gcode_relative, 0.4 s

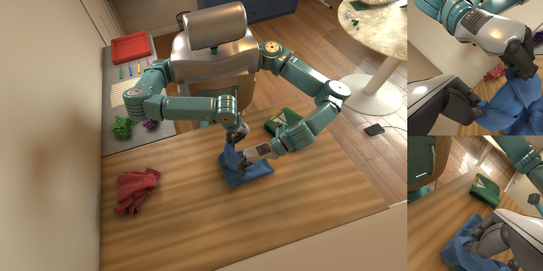R 457 22 147, 8 -36 -93, -19 91 -37, 0, tips 16 37 125, 21 52 125, 8 51 124. L 569 43 147, 9 -42 -90, -19 88 -43, 1, tips 16 -35 124, 22 -52 126, 6 -51 126. Base. Camera 859 -45 818, -55 -5 -83, 8 99 -12

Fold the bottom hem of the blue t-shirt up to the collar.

T1 G91 G1 X-7.6 Y39.7 Z-17.3 A-3.4 B-0.8 C0.0 S0.0
T2 G91 G1 X-8.0 Y40.4 Z-16.4 A-4.6 B-1.0 C-0.1 S0.0
